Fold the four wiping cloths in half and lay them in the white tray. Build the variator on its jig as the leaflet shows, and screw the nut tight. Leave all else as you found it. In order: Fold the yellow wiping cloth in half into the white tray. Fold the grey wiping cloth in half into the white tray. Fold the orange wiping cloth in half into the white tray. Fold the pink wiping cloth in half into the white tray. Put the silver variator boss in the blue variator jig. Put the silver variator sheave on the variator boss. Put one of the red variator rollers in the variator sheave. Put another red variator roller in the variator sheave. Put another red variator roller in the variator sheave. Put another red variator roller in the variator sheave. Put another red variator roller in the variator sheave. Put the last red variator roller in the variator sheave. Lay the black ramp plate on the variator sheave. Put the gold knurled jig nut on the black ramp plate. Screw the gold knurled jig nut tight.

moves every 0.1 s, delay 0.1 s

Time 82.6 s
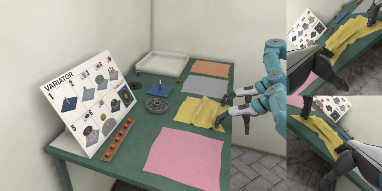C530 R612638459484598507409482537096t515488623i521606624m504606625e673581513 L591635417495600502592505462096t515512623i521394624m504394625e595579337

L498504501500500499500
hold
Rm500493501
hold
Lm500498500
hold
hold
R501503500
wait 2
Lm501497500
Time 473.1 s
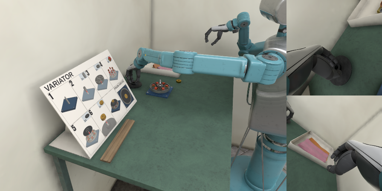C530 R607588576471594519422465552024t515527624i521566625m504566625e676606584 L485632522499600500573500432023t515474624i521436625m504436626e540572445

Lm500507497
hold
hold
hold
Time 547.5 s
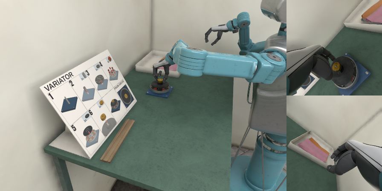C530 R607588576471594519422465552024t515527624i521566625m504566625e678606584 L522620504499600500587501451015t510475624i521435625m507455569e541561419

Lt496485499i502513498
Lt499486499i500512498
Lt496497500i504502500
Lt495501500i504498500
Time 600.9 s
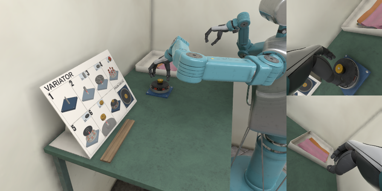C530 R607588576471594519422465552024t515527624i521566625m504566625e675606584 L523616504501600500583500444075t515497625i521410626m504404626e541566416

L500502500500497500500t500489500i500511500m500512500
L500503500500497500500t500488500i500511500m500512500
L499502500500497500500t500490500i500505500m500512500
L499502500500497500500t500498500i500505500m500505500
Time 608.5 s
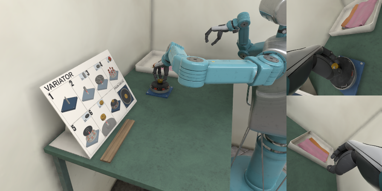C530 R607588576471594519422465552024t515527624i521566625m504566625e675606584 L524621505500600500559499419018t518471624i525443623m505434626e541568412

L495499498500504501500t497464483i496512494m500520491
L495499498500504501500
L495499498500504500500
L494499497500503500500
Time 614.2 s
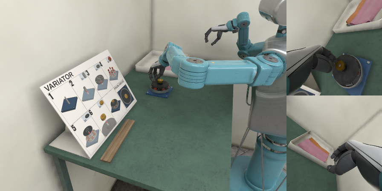C530 R607588576471594519422465552024t515527624i521566625m504566625e675606584 L519621503500600499565500424000t515438614i523440623m504424625e541569411

L504494500t506503502
L504490500t506503502
L505490501i499512495
L507493502
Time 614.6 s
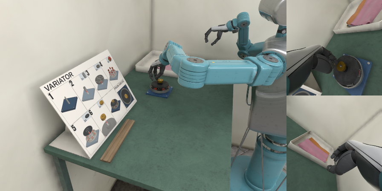C530 R607588576471594519422465552024t515527624i521566625m504566625e675606584 L519618503500600500564500424000t514440614i522442622m504424625e541568411

L506495502
L505495502
hold
hold
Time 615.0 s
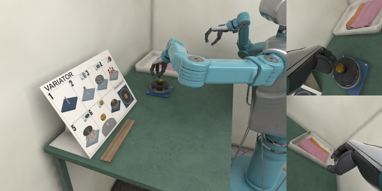C530 R607588576471594519422465552024t515527624i521566625m504566625e676606584 L522616504500600500564500423000t514441615i523445621m504424625e541567412

hold
Lt503526509i498493502
Lt503530509i498483504
Lt503530508i499482503
Lt500525503i500486502
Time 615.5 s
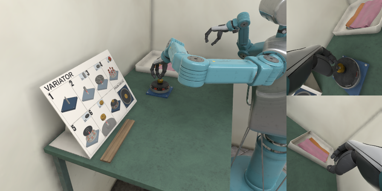C530 R607588576471594519422465552024t515527624i521566625m504566625e675606584 L522616504500600500564500423018t516462623i521435624m504424625e541567412

hold
hold
hold
hold
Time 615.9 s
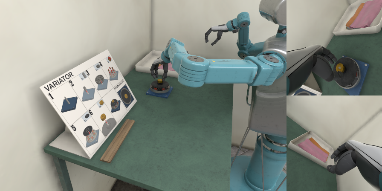C530 R607588576471594519422465552024t515527624i521566625m504566625e675606584 L522616504500600500564500423041t515481624i521425625m504424625e541567412

hold
L500502500
L500504500
L500505500500501500500
L500505499
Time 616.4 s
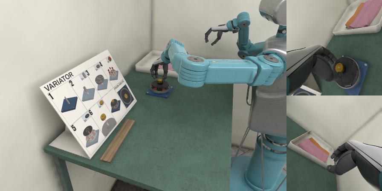C530 R607588576471594519422465552024t515527624i521566625m504566625e675606584 L522617504500600500564500423041t515481624i521425625m504424625e541568412

L500505499
L501505500
L501506500
L500505500
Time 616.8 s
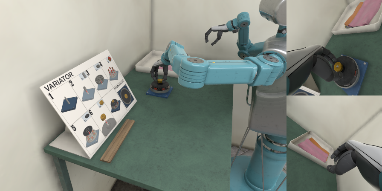C530 R607588576471594519422465552024t515527624i521566625m504566625e675606584 L522619504500600500563500423041t515481624i521425625m504424625e541568412

L500503500
hold
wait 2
Lt501487500i500510501
Lt502483501i501509501
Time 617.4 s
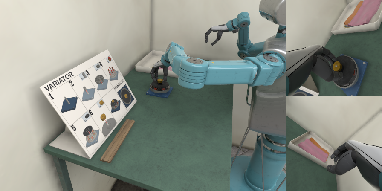C530 R607588576471594519422465552024t515527624i521566625m504566625e675606584 L522621504500600500563500423041t515481624i521425625m504424625e541569412

Lt502483500i500509501
Lt502481499i500511500
Lt502475495i499509500
Lt502470492i500510499
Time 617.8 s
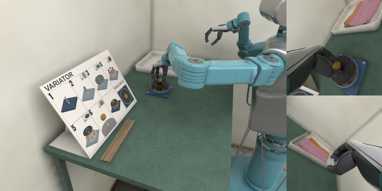C530 R607588576471594519422465552024t515527624i521566625m504566625e675606584 L522620503500600499563500423029t516473626i522432627m504424625e541569412

Lt502468490i499514497
Lt502468490
Lt501468490
Lt501468490
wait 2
L497502502501503501500
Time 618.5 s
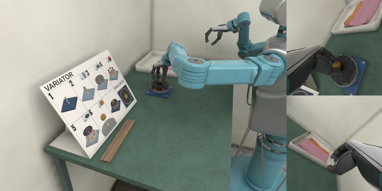C530 R607588576471594519422465552024t515527624i521566625m504566625e676606584 L523620503500600499564499423027t514470627i522431629m504424625e541569411

L497502502501505501500
L497502502500506500500
L497502503500506500500
L497502503500506500500
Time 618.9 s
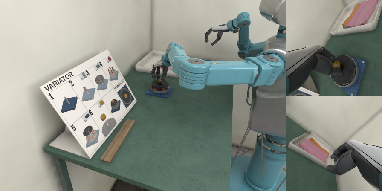C530 R607587576471594519422465552024t515527624i521566625m504566625e675606584 L522620503500600500559500420027t515470627i522431629m504424625e541569411

L497502503501506500500
L497502503501506500500
L497502503500506501500
L497502503500506501500e500497501
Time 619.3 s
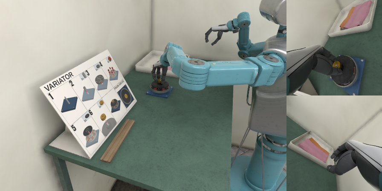C530 R607587576471594519422465552024t515527624i521566625m504566625e675606584 L522620503500600500553500415028t516471627i522431629m504424625e542570410

L498502503500506500500
L498502503501506500500
L496502502501506501500
L496501502501506501500
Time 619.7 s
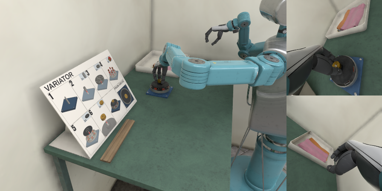C530 R607587576471594519422465552024t515527624i521566625m504566625e676606584 L523620503500600500546499411027t516470627i522432628m504424625e542569410

L496501503500506500500
hold
hold
hold
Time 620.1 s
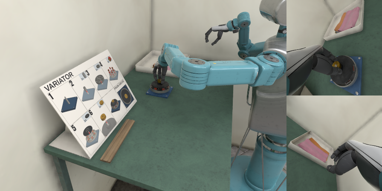C530 R607587576471594519422465552024t515527624i521566625m504566625e676606584 L523620503501600499540499408027t517470627i522431628m504424625e542569410

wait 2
Lt497495499i499508499
Lt500499500i500501500
Lt500501500i500499500m500499500
Li500497500m500498500
Lt499499499i500496500m500497500
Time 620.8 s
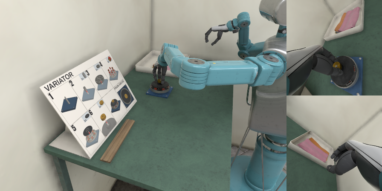C530 R607588576471594519422465552024t515527624i521566625m504566625e676606584 L522620504500600500540499408031t518475628i522432629m504424625e542569410

Lt499499499i500496499m500496500
Lt498505497i499493498m500492500
Lt497510496i499493497m500488500
Lt497509495i499496498m500491500
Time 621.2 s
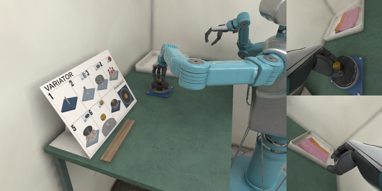C530 R607588576471594519422465552024t515527624i521566625m504566625e676606584 L522620504500600500540500408038t518477627i522427628m504420625e542569410

Lt498504498i500500499m500497500
Lt499498500i500502500m500502500
Li500502500m500504500
L500501500500499500500t500497501i500502500m500504500
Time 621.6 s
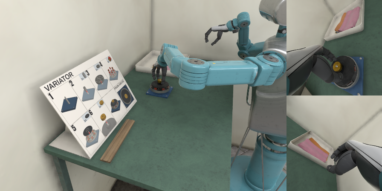C530 R607588576471594519422465552024t515527624i521566625m504566625e676606584 L522620504500600500540500408050t515484623i521424626m504412625e542569410

L501501500500496500500m500505500
L501500501500495500500m500505500
L501500501500494501500m500505500
L501500501500495500500m500504500
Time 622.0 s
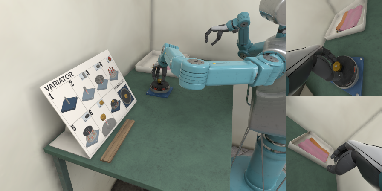C530 R607588576471594519422465552024t515527624i521566625m504566625e676606584 L522621504500600500544500410044t515481624i521426626m504418625e542569410

Lm500504500
Lm500505500
Lm500505500
hold
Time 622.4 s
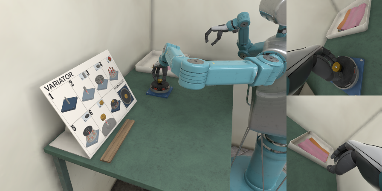C530 R607588576471594519422465552024t515527624i521566625m504566625e676606584 L522621504500600500548500412041t515481624i521426626m504423625e541569411

hold
hold
Lt500496500i500506500m500505500
hold
Lt500496500i500506500m500505500
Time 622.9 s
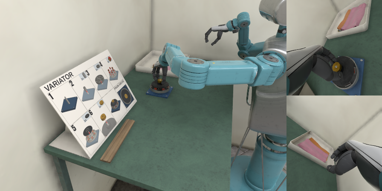C530 R607588576471594519422465552024t515527624i521566625m504566625e676606584 L522620504500600500548500412035t515479624i521429626m504428625e541569411

Lt500496500i500506500m500505500
Lt500501500i500506500m500505500
Li500506500m500505500
Li500501499m500505500
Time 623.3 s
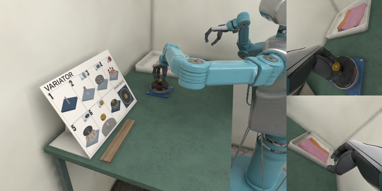C530 R607588576471594519422465552024t515527624i521566625m504566625e676606584 L522620504500600500548500412028t515478625i522435626m504435625e541569411

Lm500505500
Lm500505500
Lt501491499i499507499m500502499
Lt502475494i499517495m500507496
Lt504462486i498526490m501512494
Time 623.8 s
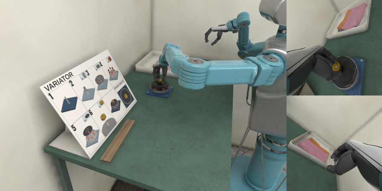C530 R607588576471594519422465552024t515527624i521566625m504566625e676606584 L522620505500600500548500412025t515477624i521436626m504438626e541569411

Lt503467488i499522491m501511495
Lt503472490i500520492m501510495
Li502521492m500509496
hold
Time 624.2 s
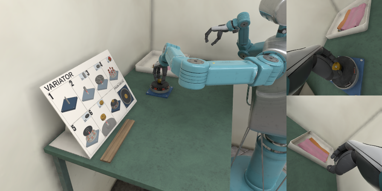C530 R607588576471594519422465552024t515527624i521566625m504566625e676606584 L522621504500600500548500412023t515476624i522437625m504439625e541569411

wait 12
L500500499500504500500
L500500499500508500500t501472490
L500500500500509500500t501470489i499522491
L500500500500509500500t501466487i499525489m501510495
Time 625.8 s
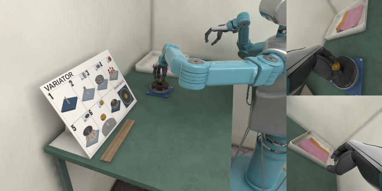C530 R607588576471594519422465552024t515527624i521566625m504566625e676606584 L522621504500600500542500409023t516475624i521436625m503439625e542569410

L500500500500510500500t502463485i499527488m501512495
L500500500500510500500t501461483i499528487
L501500500500510500500
L501500500500510500500
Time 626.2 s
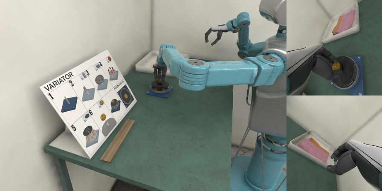C530 R607588576471594519422465552024t515527624i521566625m504566625e676606584 L522621504500600500530500405022t518475624i520436625m503440625e542570410

L501500500500510500500
L501500500500510500500t497462483i500529487
L501500500500508500500
L501500500500505500500t494462483m502510495
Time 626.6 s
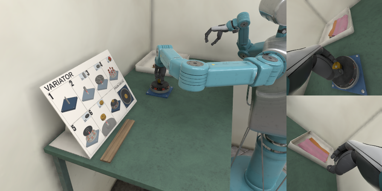C530 R607588576471594519422465552024t515527624i521566625m504566625e675606584 L522621504500600500517500401021t521474624i520436625m503441625e541571410

L501500500500504500500
L502500500500504500500t492462484
L502500500500505500500
hold
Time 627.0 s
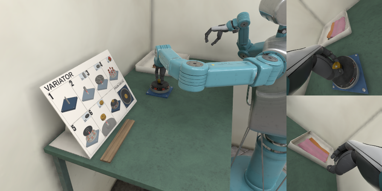C530 R607588576471594519422465552024t515527624i521566625m504566625e676606584 L522621504500600501512501401020t521474624i525437625m503440625e541571411

L497500500500502500500t494463484i495523489m501515493e500496501
hold
hold
hold
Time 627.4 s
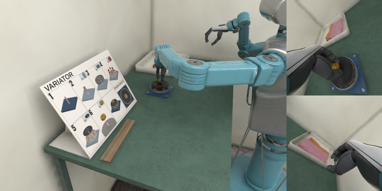C530 R607588576471594519422465552024t515527624i521566625m504566625e676606584 L523621505500600501508501400020t518474624i526441625m503437626e541570411

L497500500500501501500
Li493518491m502517492
L495499500
hold
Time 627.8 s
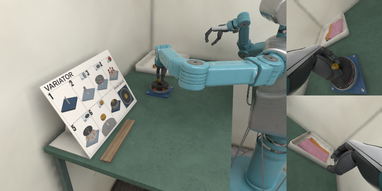C530 R607588576471594519422465552024t515527624i521566625m504566625e676606584 L524621505500600500507500400019t516474624i525443624m503436626e541570411

Lt505463484i499520490m502516493
hold
hold
L490499498
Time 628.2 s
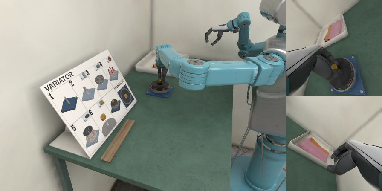C530 R607588576471594519422465552024t515527624i521566625m504566625e676606584 L525621505501600500506500400017t518472623i520444623m505436626e541570411

L499501500500500500500
hold
Lt499469485i499519491m500521491
Lt498481490m500518493
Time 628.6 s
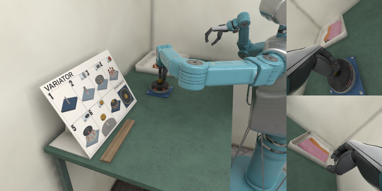C530 R607588576471594519422465552024t515527624i521566625m504566625e676606584 L526621506501600500505500400000t522454618i520450621m505439625e541570412

Lt497482491i499519491
Lt497481490i499521490m500518493
Lt497480489m500519492
Lt497481488
L500500499500500500500i498523488m500520491
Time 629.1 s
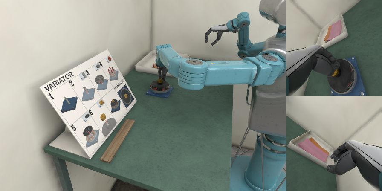C530 R607588576471594519422465552024t515527624i521566625m504566625e676606584 L526621506501600501505501400000t524452618i520447624m505441626e541570412

Lt497481487
Lt497482487
Li497522488
Lt498483487i497522489
